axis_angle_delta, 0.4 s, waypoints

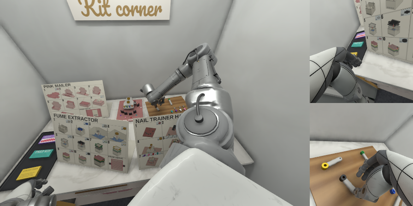R 473 -598 70, 0 0 -100, -14 -99 0, 27, tips 15 29 134, 26 72 136, 7 72 136, -11 43 72. L 469 134 133, 0 0 -100, -100 0 0, 104, tips 9 10 133, 25 -112 135, 6 -113 135, -11 -113 131. Base. Head -53 41. Camera 105 -70 660, 45 -60 -66, -80 -61 0

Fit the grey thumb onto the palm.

right position: -0.1 0.0 0.0; rotation: 0.00 0.01 -1.00 15.4; gripper: 2.7; thumb: 0.0 0.0 0.0; index: 0.0 0.0 0.0; ring: 0.0 0.0 0.0
left position: 0.0 0.0 0.0; rotation: -0.76 0.65 -0.08 0.1
base: 0.0 0.0 0.0
head: 0.1 0.0
